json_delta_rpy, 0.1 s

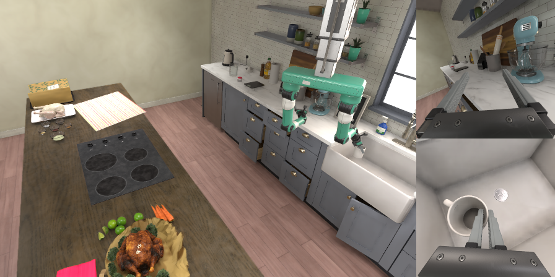R 386 -398 880, 30 -50 -81, -85 -53 1, 10. L 498 211 1101, 92 37 8, 38 -92 -10, 80. Base. Camera -1900 -281 2190, 71 45 -54, 54 -84 1

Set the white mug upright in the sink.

{"right": {"position": {"x": 0.1, "y": 0.0, "z": -10.0}, "grip": 0.00}, "left": {"position": {"x": -0.4, "y": -0.2, "z": -9.7}}}
